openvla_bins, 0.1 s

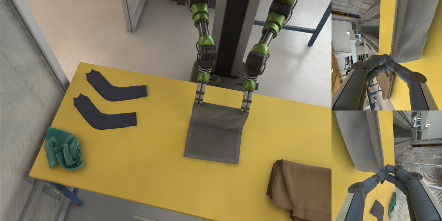R 163 -47 1551, -19 98 1, -14 -2 -99, 0, tips 0 -7 145, 12 5 146, -12 5 146. L 378 -7 1520, -19 98 1, 14 1 99, 0, tips 0 8 144, 12 -4 146, -12 -5 146. Base. Camera 2328, -3 -47 -88

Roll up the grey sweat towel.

130 125 136 129 128 128 0 128 128 128 128 128 128 128 128 128 129 125 136 130 128 128 0 128 128 128 128 128 128 128 128 128 128 128 128
